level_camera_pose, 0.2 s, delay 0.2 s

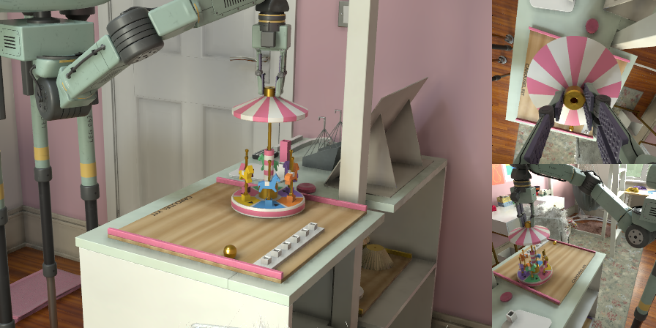R 62 292 1644, 0 100 0, 97 0 -23, 30. Base. Camera 1364, 0 28 96, 100 -1 0
R516573661500600500597500477030 B500500500

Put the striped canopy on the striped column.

R516575661500600500597500477000
